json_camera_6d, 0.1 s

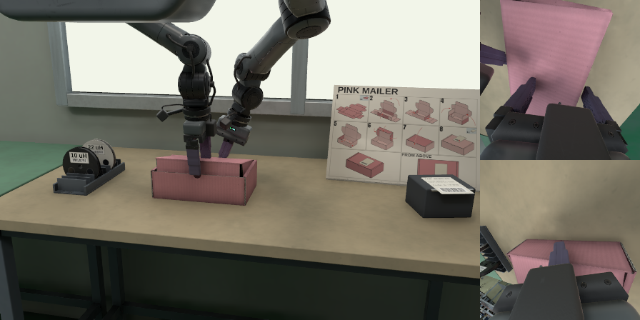R -54 0 1305, -36 87 33, 91 40 -7, 0. L -104 4 1175, 3 91 42, -20 42 -89, 93. Base. Camera 1285, 0 -96 -28
{"right": {"position": [-0.054, 0.000, 1.305], "rotation": [0.196, -0.277, 0.941, 0.912, 0.404, -0.071], "gripper": 0.000}, "left": {"position": [-0.104, 0.004, 1.175], "rotation": [0.980, 0.057, -0.191, -0.197, 0.419, -0.886], "gripper": 0.093}, "base": [0.000, 0.000, 0.000]}

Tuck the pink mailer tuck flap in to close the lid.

{"right": {"position": [-0.054, 0.001, 1.304], "rotation": [0.195, -0.276, 0.941, 0.912, 0.404, -0.071], "gripper": 0.000}, "left": {"position": [-0.105, 0.019, 1.175], "rotation": [0.980, 0.058, -0.192, -0.198, 0.410, -0.890], "gripper": 0.092}, "base": [0.000, 0.000, 0.000]}
